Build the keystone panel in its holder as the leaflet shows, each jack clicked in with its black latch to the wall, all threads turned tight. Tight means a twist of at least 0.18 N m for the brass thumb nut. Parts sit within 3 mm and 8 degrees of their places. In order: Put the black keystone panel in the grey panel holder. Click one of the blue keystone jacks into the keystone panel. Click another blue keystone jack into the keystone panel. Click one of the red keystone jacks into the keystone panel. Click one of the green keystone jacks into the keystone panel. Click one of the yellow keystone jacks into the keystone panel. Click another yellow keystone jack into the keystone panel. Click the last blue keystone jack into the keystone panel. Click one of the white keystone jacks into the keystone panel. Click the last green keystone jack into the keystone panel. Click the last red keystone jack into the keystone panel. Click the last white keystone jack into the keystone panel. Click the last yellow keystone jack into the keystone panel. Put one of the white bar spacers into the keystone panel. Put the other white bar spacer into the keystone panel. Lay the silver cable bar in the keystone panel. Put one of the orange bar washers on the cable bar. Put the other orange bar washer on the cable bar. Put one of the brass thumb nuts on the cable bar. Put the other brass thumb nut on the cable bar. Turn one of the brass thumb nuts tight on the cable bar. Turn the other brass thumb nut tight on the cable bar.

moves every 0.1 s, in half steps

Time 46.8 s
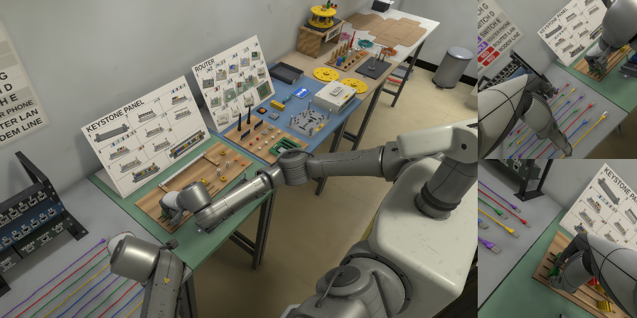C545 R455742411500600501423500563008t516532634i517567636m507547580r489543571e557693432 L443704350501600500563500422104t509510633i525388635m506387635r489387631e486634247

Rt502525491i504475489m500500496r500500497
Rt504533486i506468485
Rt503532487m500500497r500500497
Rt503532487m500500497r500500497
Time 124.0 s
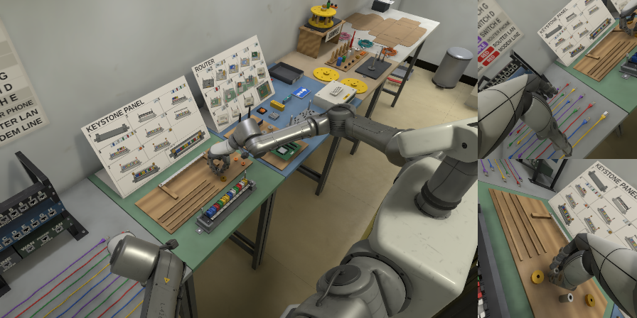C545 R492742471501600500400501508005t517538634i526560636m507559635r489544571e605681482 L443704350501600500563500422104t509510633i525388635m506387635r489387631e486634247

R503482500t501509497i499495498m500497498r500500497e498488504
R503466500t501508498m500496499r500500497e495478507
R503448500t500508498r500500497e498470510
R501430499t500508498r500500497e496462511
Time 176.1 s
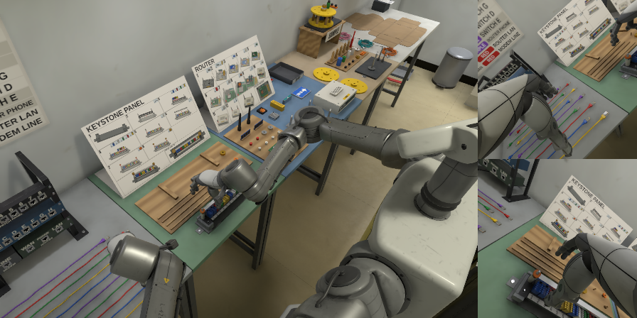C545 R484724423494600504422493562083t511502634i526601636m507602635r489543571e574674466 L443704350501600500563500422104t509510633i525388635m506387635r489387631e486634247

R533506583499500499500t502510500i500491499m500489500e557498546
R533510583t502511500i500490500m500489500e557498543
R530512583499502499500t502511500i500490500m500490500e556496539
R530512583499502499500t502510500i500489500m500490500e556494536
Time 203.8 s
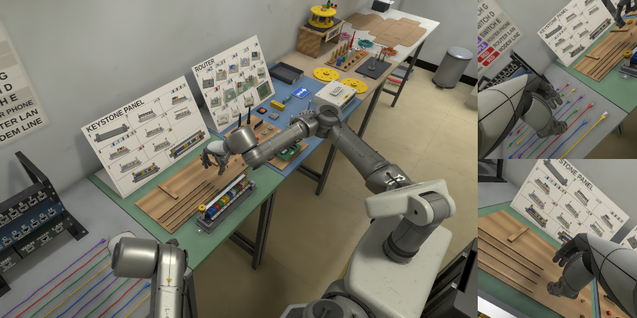C545 R489727461498600500422498563043t514521634i526580635m506580636r489544571e590683482 L443704350501600500563500422036t514476634i526423635m507423636r489457571e489666247

R519520603
R518520605500502500500
R519520603
R521520602501502499500e533508513
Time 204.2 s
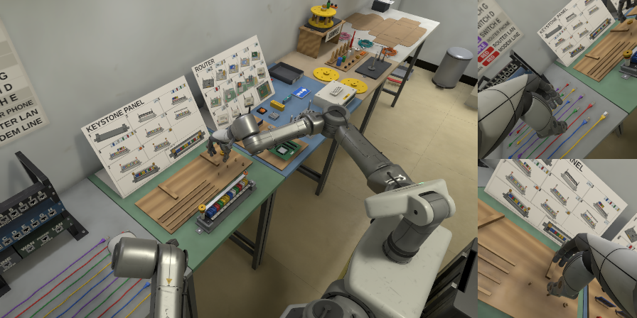C545 R492731483499600500422499563043t514521634i526580635m506580636r489544571e600687487 L443704350501600500563500422036t514476634i526423635m507423636r489457571e489666247

R518518599e528502510
R516518590
R514524567500500500500
R510530547
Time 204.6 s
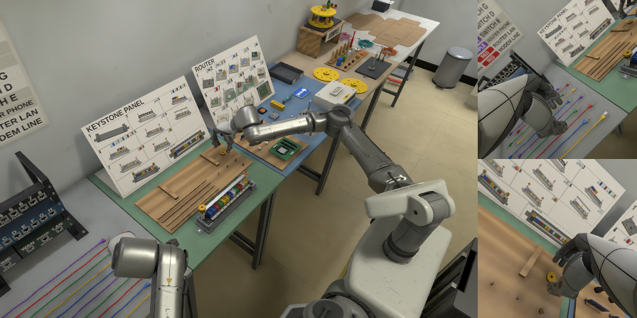C545 R495736499500600500422500563043t514521634i526580635m506580636r489544571e605688489 L443704350500600500563500422036t514476634i526423635m507423636r489457571e489666247

R506528524
R504520507500500500500
R503508500
hold
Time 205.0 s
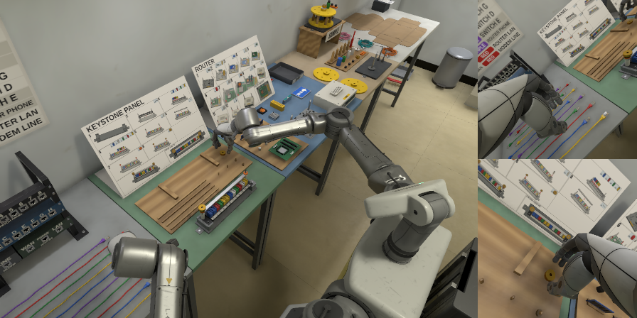C545 R495740501500600500422500563043t514521634i526580635m506580636r489544571e606691489 L443704350500600500563500422036t514476634i526423635m507423636r489457571e489666247

R503498500
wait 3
R504512499t501503500i500497500m500496500 Lt501496500i500503500m500504500
R504524499t501505500i500495500m500495500 Lt501493499m500503499
R503526500i500495500m500495500 Lt500497500i500501500m500502500
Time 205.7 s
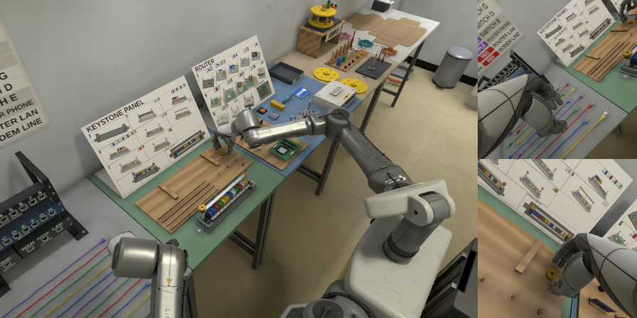C545 R496743501500600500423500563037t514524634i526577635m506577636r489544571e606692489 L443704350500600500563500422030t515472634i526426635m507426635r489457571e489666247

R503520500t501504500i500495500m500495500 Li500501500m500501500
Rt501503500i500495500m500495500
R501502499t500503500i500495500m500495500
Rt501503500i500495500m500495500
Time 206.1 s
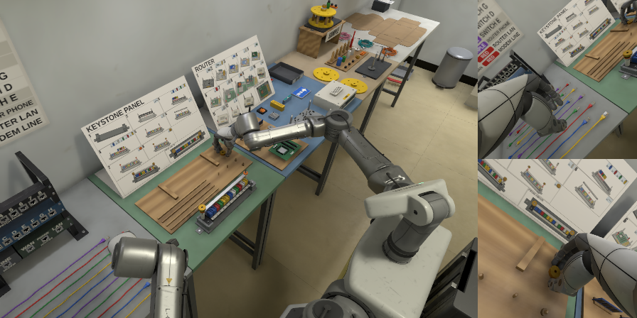C545 R496745501500600500423500563027t515528634i526571635m506571636r489544571e606694489 L443704350500600500563500422029t515472634i526426635m507427635r489457571e489666247

Rt501503500i500495500m500495500
Rt501504500i500495500m500495500
Ri500495500m500494500
Rt500499500i500499500m500494500
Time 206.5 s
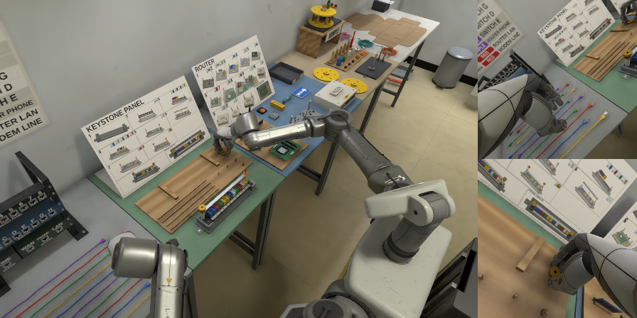C545 R495745501500600500423500563019t515530634i526566636m506565636r489544571e606694489 L443704350500600500563500422029t515472634i526426635m507427635r489457571e489666247

Rt500505499i499498499m500498499
Rt501514497i499495498m500496497r500500497
Rt502521494i498491497m500494496
Rt502521494i498490497m500492496r500500497
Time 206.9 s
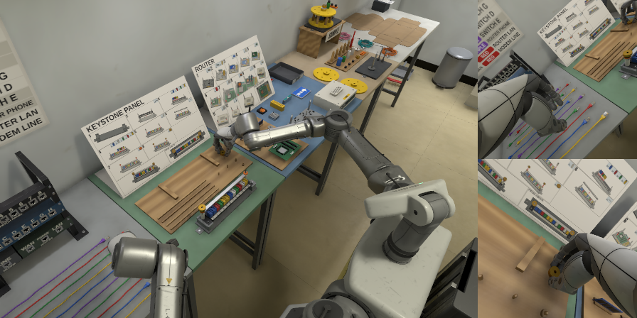C545 R495745501500600500423500563017t515532634i526566635m507564635r489544569e606694489 L443704350501600500563500422029t515472634i526426635m507427635r489457571e489666247

R503496500t502520494i498488497m500491496r500500497
R503482500t502519494i498488496r500500497
R503466500t502519494r500500497
R503446500t502520494r500501497
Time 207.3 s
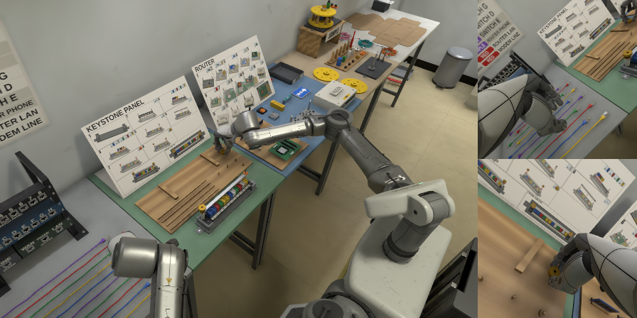C545 R495742502500600500423500563016t516532634i525565636m507563635r489544565e606692489 L443704350501600500563500422029t515472634i526426635m507427635r489457571e489666247

R504430499t502520494r500501497
R504414496500498500500t502520494r500501497e497450497
R508406491500494500500t502520494r500501497
R516428478500484500500t502520493
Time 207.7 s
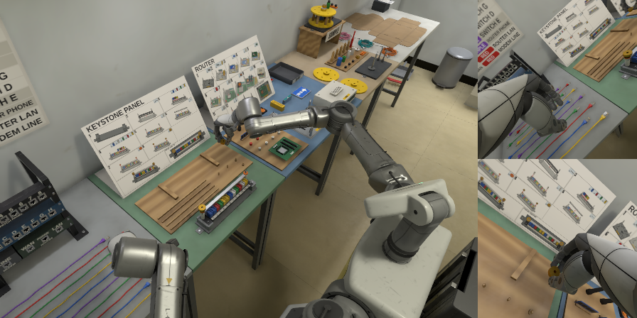C545 R496726501500600500421500562016t516532634i525565636m507563635r489545562e606683489 L443704350500600500563500422029t515472634i526426635m507427635r489457571e489666247

R521458466500476500500t502520493r500501499 L504498502
R524482460500470500500t502520493i499489496 L512500516
R527492461500468500500t501520494 L522504534501496501500
R528500459499468499500t501520494 L536510559500494503500
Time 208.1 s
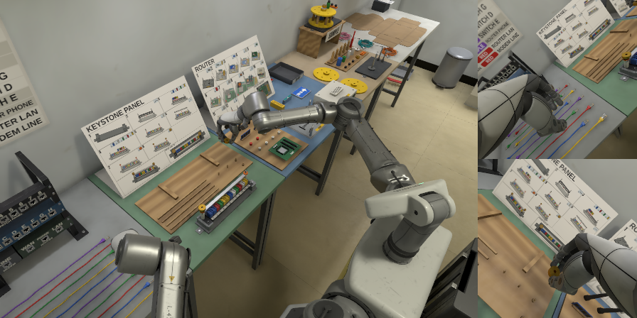C545 R500720493500600501411499545016t516532634i526565636m507563635r489546561e612680490 L445704354500600500563500423029t515472634i526426635m507427635r489457571e487667249

R527500458497468500500t501520494 L548514575499494501500
R525500459497468500500t501520494 L553514587500492500500
R525498459500468500500t502520494 L554516588500492500500
R527498458500468500500t502520494 L554516588500492500500
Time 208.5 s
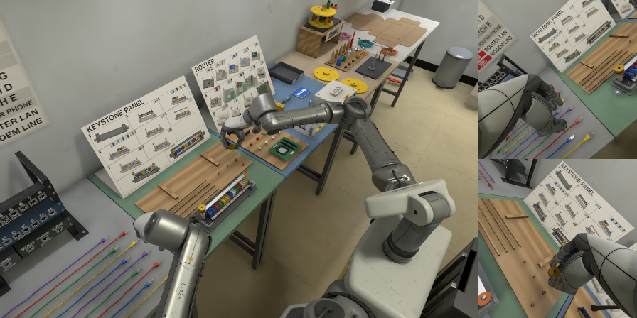C545 R505721484500600501403500523016t516532634i527565635m507563635r489546561e618680491 L455708371500600500568500426029t515472634i526427635m507427635r489457571e477673263

R527498458500466500500t502520494 L553516587500492500500
R527498458497466500500t502520494 L556516587501492501500e458522604
R527496458497468500500t502520494 L556516587501492501500e465518606
R527496458499468499500t502520494 L553516587500492500500e470520612
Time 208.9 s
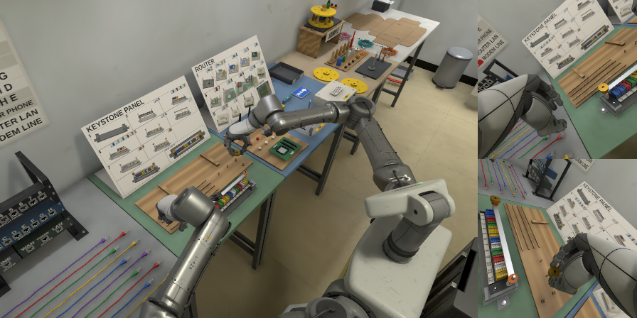C545 R510720475500600500400500499016t516532634i527565635m507563635r489546561e623680492 L466711389500600500572500431029t515472634i526427635m507427635r489457571e468677284

R525498456500468500500t502520494 L551516585500492500500e477520613
R524498458500468500500t502520494 L550516584501492501500e486514611
R525498456499470499500t502520494 L548514578501494501500
R525498459499470499500t502520494 L541516565500494500500
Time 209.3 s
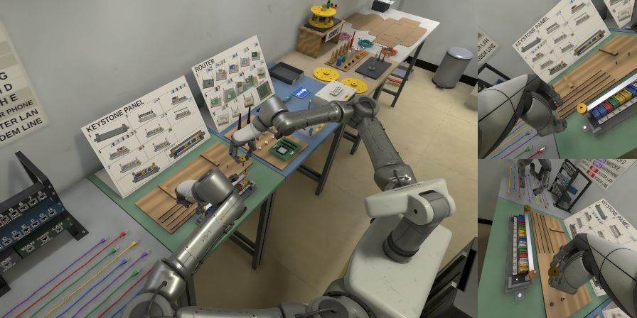C545 R515720467500600501403500476016t516532634i527565635m507563635r489546561e625680492 L476715407500600500576500435029t515472634i526427635m507427635r489457571e465680307

R521498463499472499500t502520494e503498500 L531520547
R515502471500480500500t502520494 L518530527
R511508477500486500500t502520494 L509536510503498500500
R507514486t502520494 L504538502
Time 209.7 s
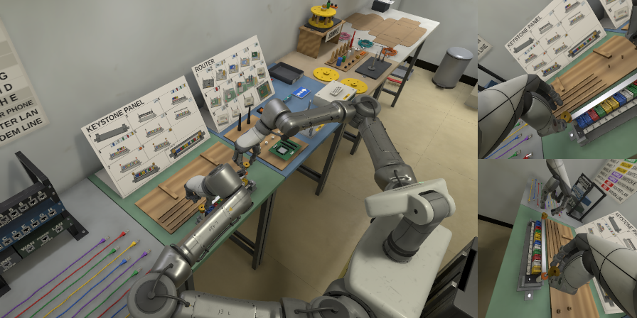C545 R519721460500600501408500461016t516532634i527565635m507563635r489546561e626680492 L481721414500600500577500436029t515472634i526427635m507427635r489457571e465684316

R503516495t502520494 L501536499
R501510499t502520494 L501526499
R501504499t502520494 L501518499
Rt502520494 L500508497
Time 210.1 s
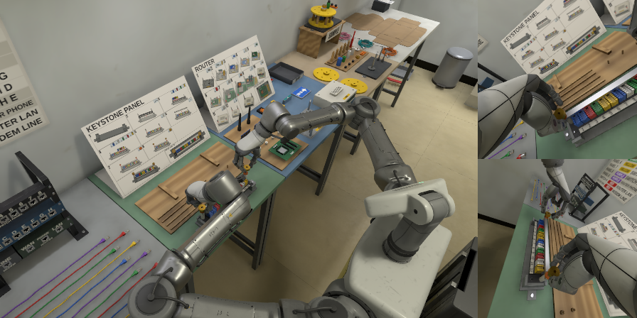C545 R519724460500600500408500461016t516532634i527565635m507563635r489546561e627681492 L481727415500600500577500437029t515472634i526427635m507427635r489457571e465688316

R501498499500498500500t502520494
Rt503520494
Rt503520494m499492497
Rt503520494
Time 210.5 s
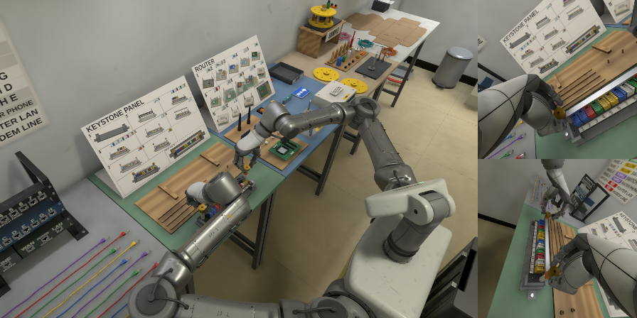C545 R519724460500600500408500460016t516532634i527565635m507563635r489546561e627681492 L481728414500600500577500437029t515472634i526427635m507427635r489457571e465689316

hold
R500498497
L502498496
R500498497
L500498497
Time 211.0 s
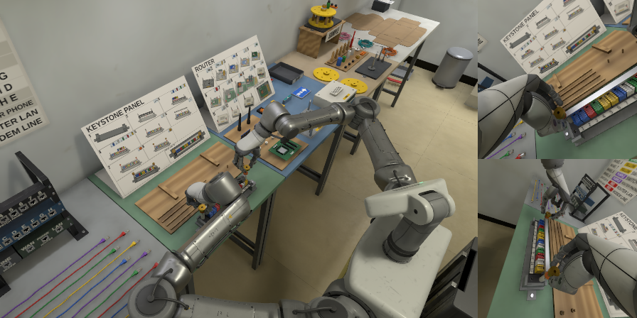C545 R519724460500600500408500460016t516532634i527565635m507563635r489546561e626681492 L481728414500600500577500437029t515472634i526427635m507427635r489457571e465689316

hold
hold
R500500497496502501500
R499502499493502504500
R500504500
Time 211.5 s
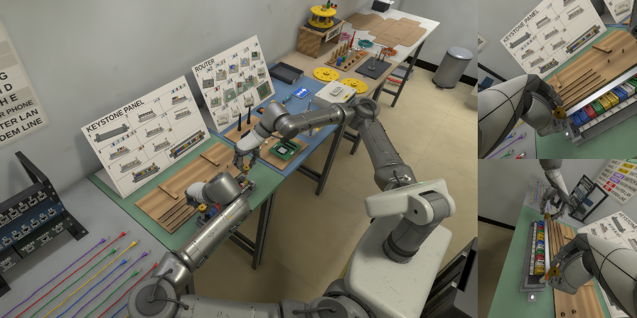C545 R518724460499600498408498461016t516532634i527565635m507563635r489546561e627682492 L481728414500600500577500437029t515472634i526427635m507427635r489457571e465689316

R500504500
R500504497
R500504497
R501504499
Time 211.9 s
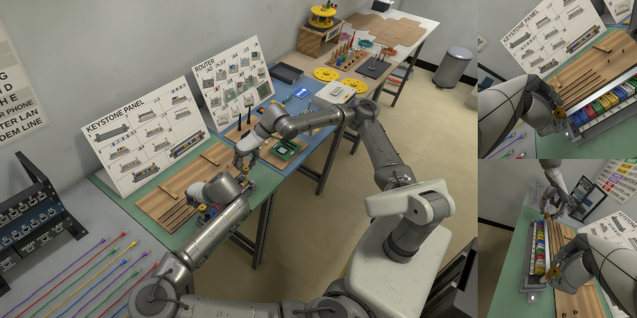C545 R518726460498600497408497461016t516532634i527565635m507563635r489546561e627683493 L481728414500600500577500437029t515472634i526427635m507427635r489457571e465689316

R501502499
hold
hold
R500500497t501510497i499494498m500496498 L503500497500502500500t501496500i500504500m500504500
R500502497501502499500t500501500i500499500m500499500 L503500497500504500500t501495500i500505500m500505500
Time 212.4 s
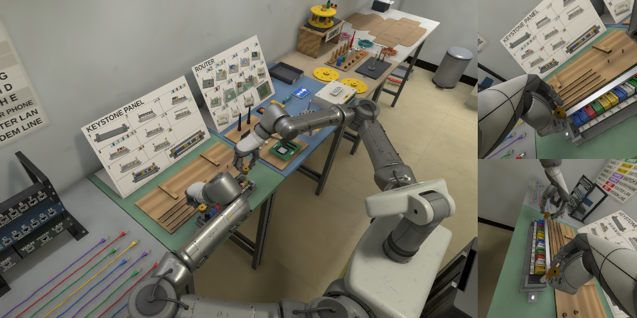C545 R518726460498600497408497461016t516532634i527565636m507563635r489546561e627683493 L481728414500600500577500436027t515471634i526427635m507428636r489457571e465689316

R501504499503504497500t500501500i500499500m500499500 L501498499500504500500t501495500i500505500m500505500
R502502496504506499500t500501500m500499500 L500498497500506500500t500495499i499502499m500502499
R502500496504512499500i500499500 L500498497500512500500t502478492i498510496m500510495r500500498
R503500497501518499500 L501498499500520500500t505460481i497519493m499518491r500500497
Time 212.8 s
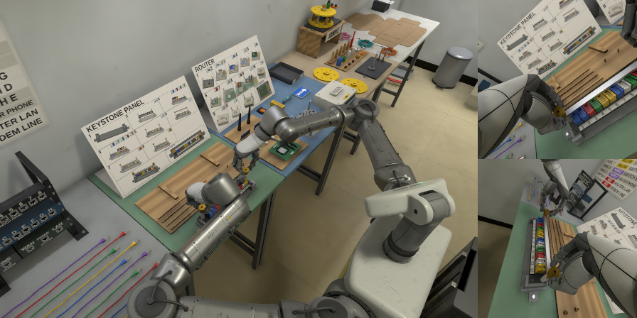C545 R518727460500600500406499465019t515530634i527566636m507564636r489546561e627683493 L481728414500600500573500432019t516467634i525432635m507432635r489457571e464689314

R501500499500528500500 L500496497500528500500t507451471i497524489m499524487r500500497
R501500499500540500500t501503499i499499499m500498499 L500496500500538500500t507451471i496525489r500500497
R503500497501566499500 L500496500500566500500t507451471i495526489m500525487r500500497
R503500497501592499500t501504499i499498499m500497498 L500496500500592500500t506456475i495525489m503519490r500500497e500490449
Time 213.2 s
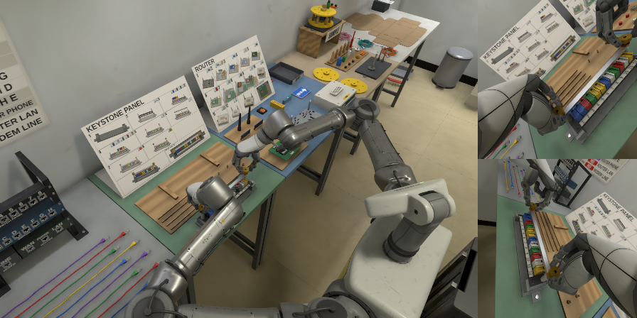C545 R518727460500600500400500495019t515531634i527567636m507565636r489546561e627683493 L481728414500600499550499413014t516463633i520431635m502436633r489456567e464689308

R503500497500606500500i499497499m500496498r500497511 L500498497501606499500t505459478i502525491m503517492r500499497
R503498497501608501500t501513497i498494498m499493497r500498509 L504498499501610499500t503462482i505522492m499514494r500499497
R503498497501608501500t502524493i498490497m499489496r500499504e409496482 L503498500501608499500t502469486i503518493m499511495r500499497
R501498499501610499500t504534487i497486495m499485493r500500497 L506498500501608499500t500476491i499514496m500505498r500499497
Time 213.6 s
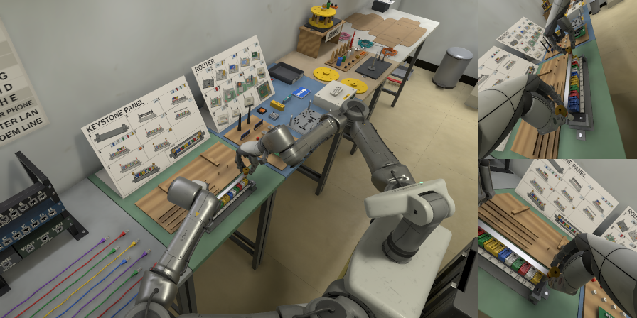C545 R519728460500600499425500566017t515530634i525564635m506563635r489544569e615684491 L480728414499600499475499403012t516464633i526431635m505441632r489455563e464686303

R502500496501608499500t504533487m499487494r500500497e394460465 L508498501500608497500t499484495i498510497m501497502
R502500496501608499500t503529490i498488496m499489495r500500497e399416453 L508498501499610499500t498489497i499508498m501495503r500499498
R502498496501608499500t502524492i499489497m500490496r500501497e406386439 L509498498497610500500t497492498i498507498m501495502r500499499
R502498496500610497500t501520494i499491497m501492497e411380426 L509498495497610500500t497493498
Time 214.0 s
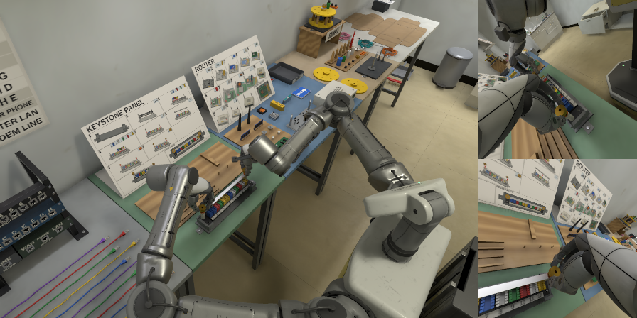C545 R519728460499600499493501600016t515532634i526565635m506563635r489544564e596669483 L480728415499600501414500449015t516465634i526431636m506437634r489454560e465689318

R502498496500610497500t501515496i499494498m501494498r500501497e416384414 L506500495497610500500t497492497i498509497
R502498496500606497500t500511497i499495498m500496498e424396407 L504498496497606500500t498485495i499510497m500504498e527494612
R502496496501588499500t500508498i499496499r500501498e437422417 L503498497496588501500t499477492i498513496m500508496e527472591
R502496496501564499500t499506498i499497499m499497498r500501499e454452436 L503498497497564503500t501467486i497517494m500513494e523460565
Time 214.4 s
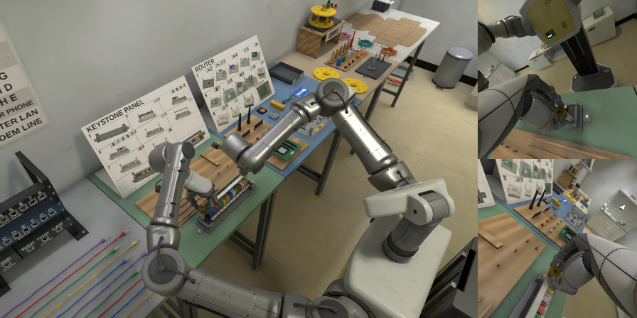C545 R519728460499600500561500579017t515531634i526566635m507564636r489545561e582647466 L481728414501600501402500518017t516466634i526433635m506434634r489454560e469688338

R503496497500536500500t500508498i499496499m500496498r500501500 L503496497497536503500t502465484i497518493m500514494
Rt500512497i499494498m500494498 Lt502464484i497519493
Rt501518495i498491497m500492497 Lt501466485i497518493
R501498499t501525492i498489496m499489495 Lt501468487i496517494
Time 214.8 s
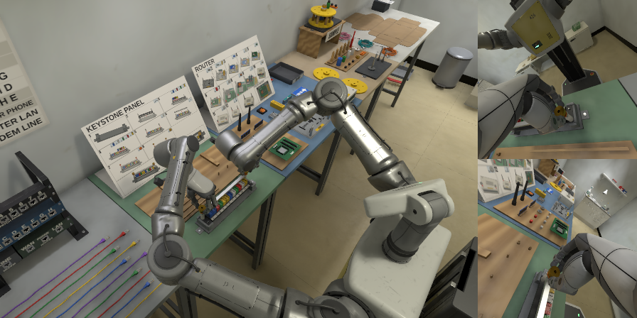C545 R519728459499600500573500569017t515531634i526565635m507564636r489546561e580644462 L481728414500600500406500534015t516465634i527433635m507434635r489454560e471684342

Rt501518495i498492498m499492497e492500494 Lt500477491i497512496m499509496
R500498500t500506499i500497499m500497499 Lt500492498i499504499m500503499e502490509
R499498501500498500500t500499500i500501500m500501500e491494490 L503498497499498501500t500500499i501500500m500499500
R500498500500496500500t500499500 L503498497499496501500t500500499i500499500e503486503
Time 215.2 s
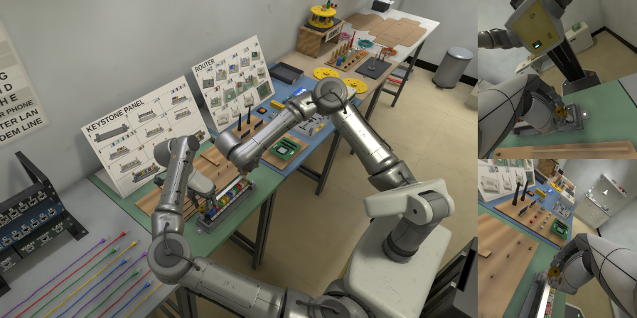C545 R519728460500600500572500569018t515530634i526566635m507564636r489546561e579643460 L481728414500600500406500533018t516467634i527432635m507434635r489454560e471683342

R499498499500492500500t500499500i500501500m500501500 L502498496500492500500i500499500m500499500e500488497
R500498500500480500500t500499500i500501500m500501500 L500498497500480500500t500499500i500498500m500499500e497492487
R501498499500462500500t499497500i500503500m500503500 L501498499501462501500t500501500i500497500m500497500
R501498499500432500500t499496500i500506500m500507499r500499503 L503498497501430501500t499504500i500495500m500494500r500501503
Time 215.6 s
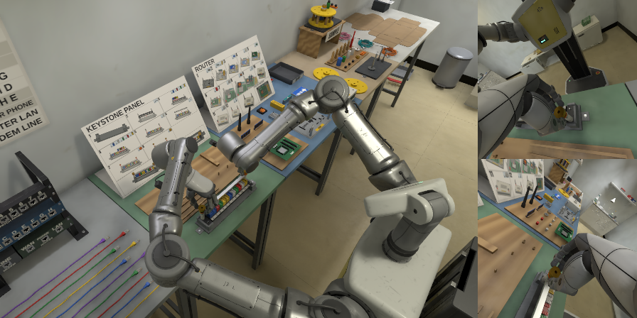C545 R519728460500600500561500579023t515529634i526568636m507567636r489546561e581642461 L481728414499600500402500519021t515469634i527430635m507432635r489454560e470680338

R503498497500404500500m500509499r500499505 L502498496501404501500i499496500r500502506
R503498497501390501500t500499500m500505500r500498507e569498545 L500496497501390499500i499498500r500502508
R503498497500388503500t500501500r500499506 L501496499501386499500r500502507
R504500499499388501500t500502500m500499500r500499504 L503498500503386500500r500501505
